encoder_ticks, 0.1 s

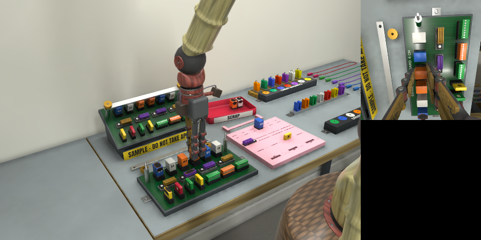R joints -8 10 39 98 0 34 -81, 523 68 68, 0 0 -100, -100 3 0, 26. Torso joints 259. Base. Camera -160 514 589, 77 -45 -46, -53 -84 -6
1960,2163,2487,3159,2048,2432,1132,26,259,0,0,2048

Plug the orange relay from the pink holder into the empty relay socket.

1960,2181,2502,3157,2048,2407,1132,16,258,0,0,2048
